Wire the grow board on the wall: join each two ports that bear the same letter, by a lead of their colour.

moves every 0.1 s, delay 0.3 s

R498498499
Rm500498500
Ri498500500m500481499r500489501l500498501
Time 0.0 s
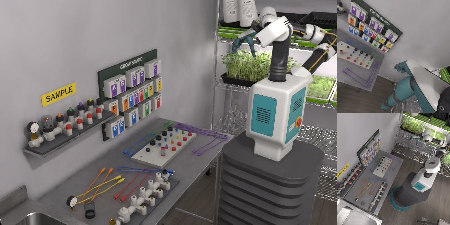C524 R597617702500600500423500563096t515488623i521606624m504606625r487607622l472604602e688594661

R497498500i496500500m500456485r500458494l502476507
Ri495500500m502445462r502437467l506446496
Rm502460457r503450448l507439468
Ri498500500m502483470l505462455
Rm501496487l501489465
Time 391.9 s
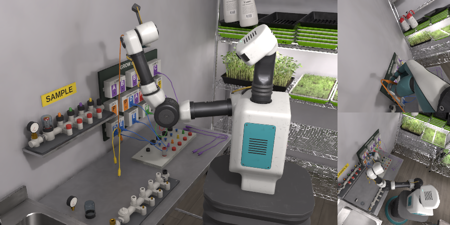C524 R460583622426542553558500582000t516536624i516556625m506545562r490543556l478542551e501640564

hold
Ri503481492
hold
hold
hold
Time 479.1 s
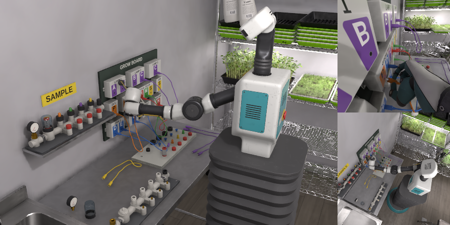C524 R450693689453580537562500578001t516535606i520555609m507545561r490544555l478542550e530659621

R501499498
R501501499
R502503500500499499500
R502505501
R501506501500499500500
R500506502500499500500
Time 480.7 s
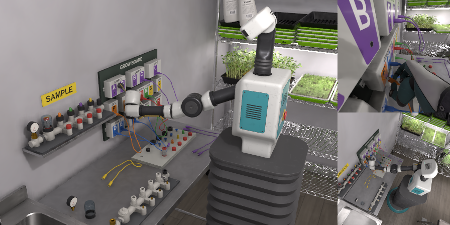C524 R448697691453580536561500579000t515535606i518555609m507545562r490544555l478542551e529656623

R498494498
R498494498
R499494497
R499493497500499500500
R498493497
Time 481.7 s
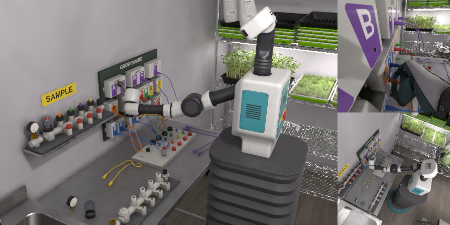C524 R448695691453581536561500580000t514536606i518556609m507545562r490544555l477542551e529656623

R497489498
R497488499
R497488499
R496488499
R496489499
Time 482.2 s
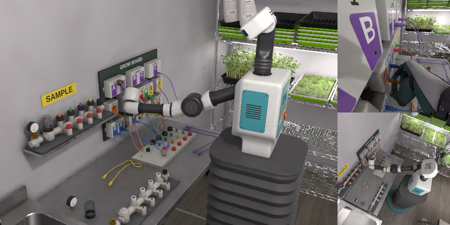C524 R448693690453581535561500580000t514536606i518556609m507545562r490544555l478542551e529656622

R495491499
R495493499
Rt509524482i506476480
hold
hold
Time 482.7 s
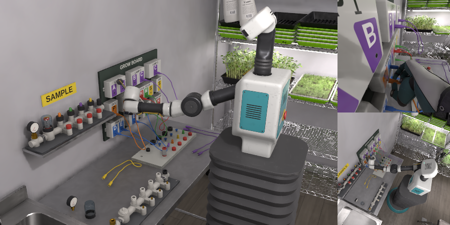C524 R448692690454581535561500579000t513536606i518556609m507545562r490544555l477542551e529655623

R495491498501504501500
R495490497501507501500
R496489497501505501500
R496491499
R492492501
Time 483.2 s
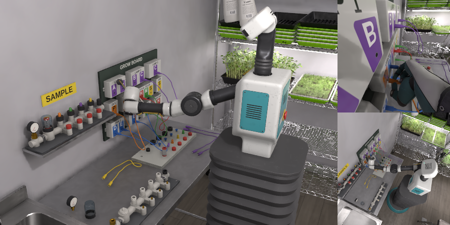C524 R448692690454581536562500578000t513536606i518556609m507545562r490544555l478542551e528654623

R491491502
Re492467506
Rt508524483
hold
R494493501
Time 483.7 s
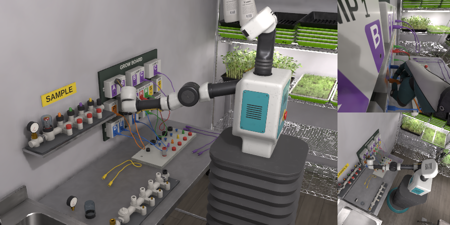C524 R447692690456581539566500575000t513536606i518556609m507545562r490544555l478542551e524642625

hold
hold
hold
hold
hold
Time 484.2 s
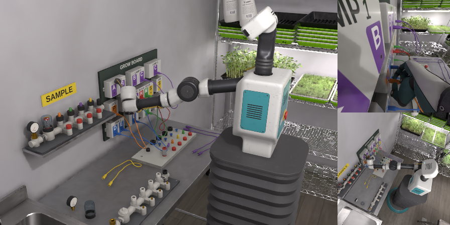C524 R447691690456581539566500575000t512536606i518557609m507545562r490544555l478542551e523638625

hold
R493493502501497502500e502515499
R492492503501495502500e505526499
R492493503
R492493503
hold
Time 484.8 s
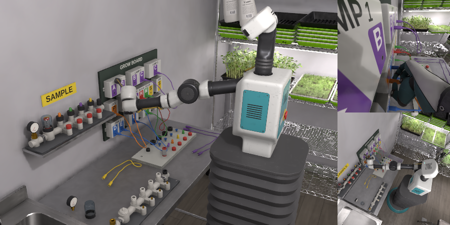C524 R446691691455581538565500576000t512536606i518557609m507545562r490544555l478542551e524641625

R492493502
hold
hold
hold
hold
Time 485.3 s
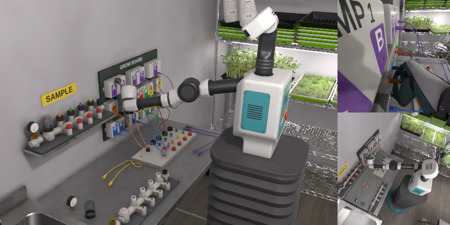C524 R446691691454581537563500577000t511537605i518557609m507545562r490544555l478542551e524640626

hold
Rt510524484r500500501
Rt508516491i504482487m500499503r500499502l501499502
Rt507503498i501497495m500498507r500499504l501499503
Rt506494501i500506498m500499507r500497509l501498507
R494494502t506492502i500507499m500500506l501498506
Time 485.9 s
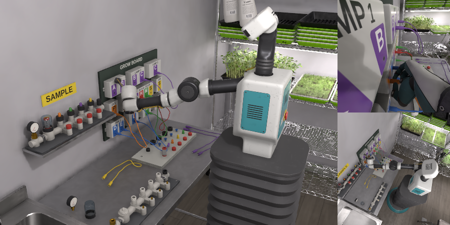C524 R446691691454581537563500577000t511537605i518557609m507545562r490544555l478542551e524639626

Rt504492502i499506499m500500503r500499507
Rt505491504i499505501m499500504r500500504l500500502
R498497499500499500500t506491503r500500504l500500501
Rt507492503i500499500
Rt508492504i500498500m500500501
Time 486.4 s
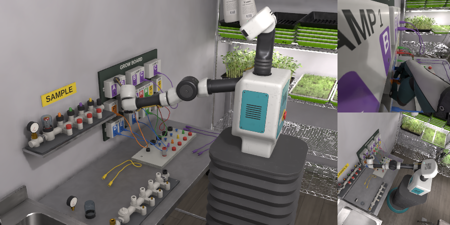C524 R444690692453580537563500578005t514534604i518564607m507544571r490540565l479539558e523638626

R497496498t508493504e502504499
R499494497t509493504m500500501
R503490494
R508485492t510493503r500500499
R513482491r500500498
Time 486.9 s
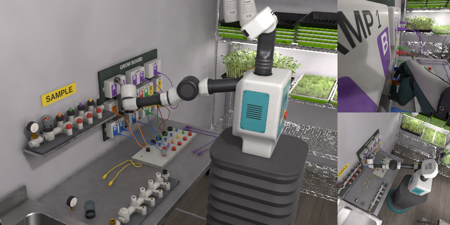C524 R445690692454580537562500578008t515531605i518565608m506543574r490540568l478539559e524638626

R516481490t504499501
R517482489t496504499
R514484491t493506498r500500499
R510489494
R505494497
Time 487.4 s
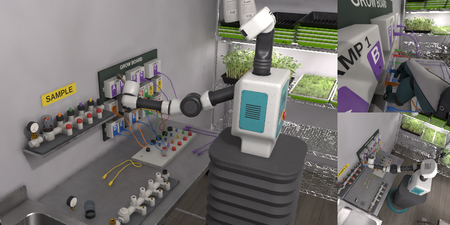C524 R449684689453580537562500578015t525524608i518565608m506543574r490540567l478539559e529657621

hold
hold
R502498498499499499500t499492500i499508500
R505496498499497498500t497484506i497519508
R510494498497493497500t496482509i498516507
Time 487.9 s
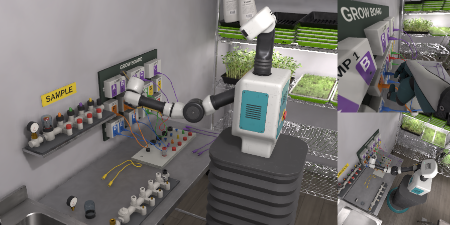C524 R453680687453580537562500578010t518529606i518565608m506543574r490540566l478539559e531661618

R514492497496489495500i499511506
R519489496495484493500
R523489495495481492500
R528492496495479492500t500499500
R533496497496477492500t501499500
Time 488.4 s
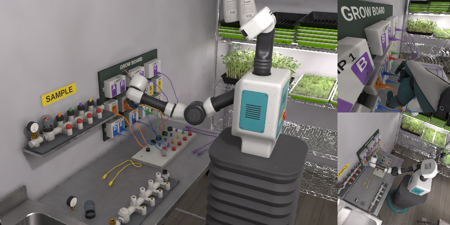C524 R456678687454584529555501584036t514512615i515582615m506543574r490540566l478539559e533665618

R538502499497475492500
R543507500498473491500t501500500
R548511500499472491500
R550513500501471491500
R552519504504472492500
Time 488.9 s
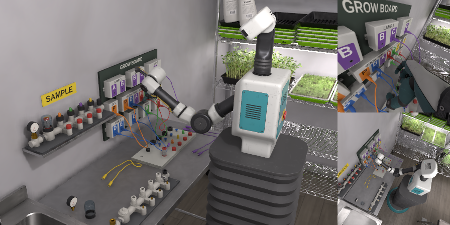C524 R472676685459591505519503598040t515509615i515584616m506543574r490540566l478539559e542676619

R554525509506473494500
R554529513508476496500
R553532514508479498500
R549535508504482500500
R544537500499483502500
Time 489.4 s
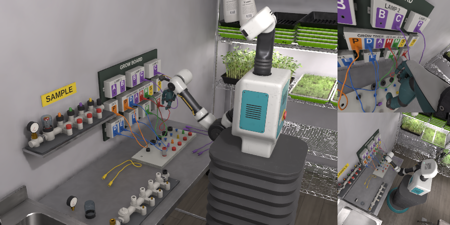C524 R498686687474596492469500595039t515509615i515584616m506543574r490540566l478539559e566692630

R537540488493483503500
R531544480488483504500
R524546483486486506500
R519547490487490508500
R516541499490495509500
